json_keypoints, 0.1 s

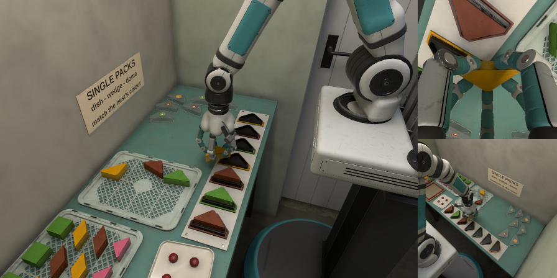R 432 89 79, 1 1 -100, 94 -33 0, 41, tips 0 -28 146, 27 -9 146, 17 23 147, -17 23 146, -27 -9 147. Base. Camera 234 736 662, 26 -74 -62, -94 -33 0
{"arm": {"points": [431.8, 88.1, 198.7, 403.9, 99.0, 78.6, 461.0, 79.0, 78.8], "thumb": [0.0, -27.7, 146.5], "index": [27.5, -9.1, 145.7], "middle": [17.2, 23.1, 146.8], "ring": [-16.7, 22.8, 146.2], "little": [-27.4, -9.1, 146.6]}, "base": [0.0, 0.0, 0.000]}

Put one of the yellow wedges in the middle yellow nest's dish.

{"arm": {"points": [398.0, 60.2, 194.0, 380.7, 75.7, 74.1, 414.9, 45.2, 73.9], "thumb": [0.0, -24.5, 145.2], "index": [25.5, -8.4, 145.1], "middle": [13.3, 18.9, 144.5], "ring": [-15.7, 21.0, 145.3], "little": [-23.1, -7.9, 145.0]}, "base": [-0.1, -0.1, 0.000]}
